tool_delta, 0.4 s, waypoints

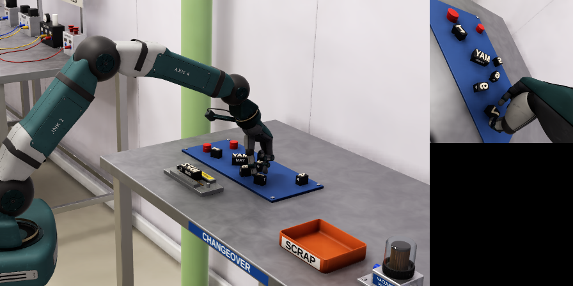R 126 690 1695, 5 96 -27, 64 17 75, 17, tips 15 25 125, 16 71 125, 6 43 74. Camera 736, 1 34 94, 100 -2 0

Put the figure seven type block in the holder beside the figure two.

R503503516500501500490t500508500i499493500m500500500
